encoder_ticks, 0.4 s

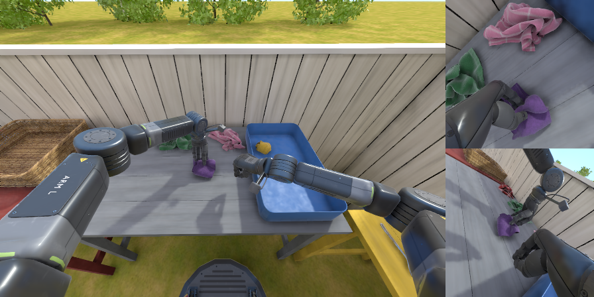R joints 58 47 -76 116 40 -43 33, 458 -64 868, 17 17 -97, 69 68 24, 0, tips 14 40 123, 22 48 125, 5 50 124, -13 51 122, -28 53 109. L joints 85 14 -101 55 88 -72 44, 557 89 827, -54 -1 -84, -84 -3 54, 4, tips 16 -35 124, 21 -54 126, 6 -54 127, -13 -49 123, -28 -49 109. Torso joints 294. Base. Head 0 43. Camera 95 -1 1387, 70 0 -71, 0 -100 0
2712,2579,1183,3363,2503,1558,2418,0,14,40,123,22,48,125,5,50,124,-13,51,122,-28,53,109,3010,2208,899,2676,3049,1225,2554,4,16,-35,124,21,-54,126,6,-54,127,-13,-49,123,-28,-49,109,294,0,0,2048,2048,2537

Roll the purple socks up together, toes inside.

2712,2579,1183,3363,2503,1558,2418,0,14,43,122,22,50,125,5,49,124,-13,50,122,-28,54,109,3008,2210,896,2679,3033,1244,2561,0,20,-71,106,19,-33,116,5,-41,120,-12,-46,122,-28,-49,109,294,0,0,2048,2048,2537
